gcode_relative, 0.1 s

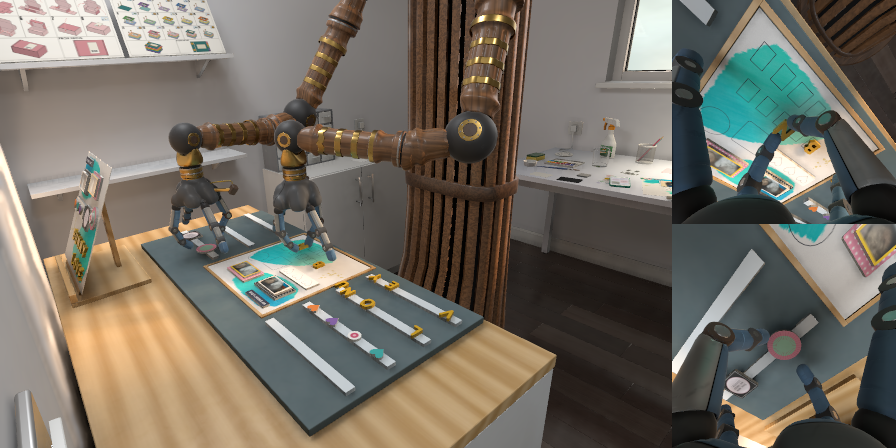R 699 -242 56, 0 0 -100, 100 1 0, 64, tips 0 -42 178, 146 0 158, 0 42 178, -144 0 159. L 516 -17 55, 0 0 -100, -100 0 0, 19, tips 0 20 179, 133 0 167, 0 -19 179, -135 0 167. Base. Camera 1046 874 505, -55 -75 -36, -79 60 -6

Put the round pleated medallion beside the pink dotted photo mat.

T1 G91 G1 X0.1 Y1.7 Z-5.9 A0.0 B0.0 C0.0 S64.5
T2 G91 G1 X1.1 Y0.7 Z-5.6 A0.0 B0.0 C0.0 S4.8
